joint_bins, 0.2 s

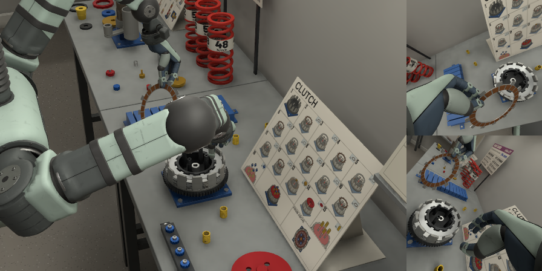R joints 117 14 52 99 16 0 -48, 510 67 192, -3 19 -98, 64 76 13, 30, tips 13 18 104, 20 60 105, 5 61 105, -8 34 56. L joints 147 -1 -37 108 -38 -29 22, 459 306 248, -33 -39 -86, -83 -31 46, 0, tips 13 -34 104, 20 -43 105, 6 -43 105, -8 -36 47. Torso joints 698. Base. Camera 99 -1050 1054, 27 78 -57, 94 -33 -1

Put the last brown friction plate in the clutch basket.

128 128 128 128 128 128 128 93 128 128 128 128 128 128 128 128 128 128 128 128 117 141 140 110 129 110 157 2 128 128 128 128 128 128 128 128 128 128 128 128 128 128 128 128
